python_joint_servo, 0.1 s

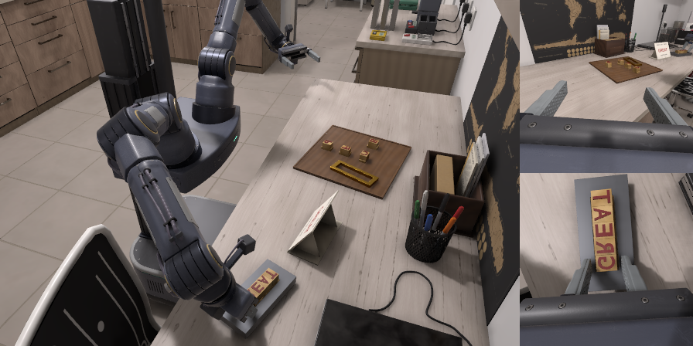R joints 60 51 26 42 -11 87 -115, 456 -593 786, 15 41 -90, 94 -34 0, 42. L joints 92 30 23 101 53 90 32, 326 445 887, 71 -70 -7, -70 -71 -5, 110. Torso joints 388. Base. Camera 643 -1006 1450, -27 75 -60, 95 32 -1
right.servo_j([1.044, 0.889, 0.456, 0.741, -0.189, 1.511, -2.000])
right.gripper.move(0.042)
left.servo_j([1.611, 0.519, 0.409, 1.757, 0.920, 1.574, 0.565])
left.gripper.move(0.110)
torso.move(0.388)
base.move(0.000, 0.000, 0.000)

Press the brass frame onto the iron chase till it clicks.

right.servo_j([1.044, 0.889, 0.457, 0.740, -0.189, 1.512, -2.000])
